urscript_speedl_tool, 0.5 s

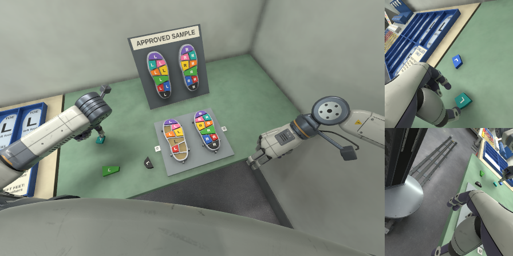R 239 519 209, -1 100 0, -94 -1 -33, 86, tips 15 -4 124, 24 98 126, 6 98 126, -10 40 66, -22 39 60. L -381 570 336, 0 100 0, 99 0 -12, 23, tips 15 -20 124, 15 -74 125, 6 -43 74, -10 -40 66, -21 -39 60. Base. Head 10 57. Camera 625, 0 84 54, 100 0 0

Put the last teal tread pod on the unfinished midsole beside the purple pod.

speedl(in_tool([0.000, 0.000, 0.000, 0.00, 0.00, 0.00]), a=5) # right
rq_move(25) # right
set_thumb([0.000, 0.000, 0.000]) # right
set_index([0.000, 0.000, 0.000]) # right
set_middle([0.000, 0.000, 0.000]) # right
set_ring([0.000, 0.000, 0.000]) # right
set_little([0.000, 0.000, 0.000]) # right
speedl(in_tool([0.000, 0.000, 0.067, 0.00, -0.02, 0.01]), a=5) # left
rq_move(207) # left
set_thumb([0.000, -0.012, 0.000]) # left
set_index([0.000, 0.012, 0.000]) # left
set_middle([0.000, 0.000, 0.000]) # left
set_ring([0.000, 0.000, 0.000]) # left
set_little([0.000, 0.000, 0.000]) # left
set_base([0.000, 0.000, 0.000])
set_head([0.00, 0.00])
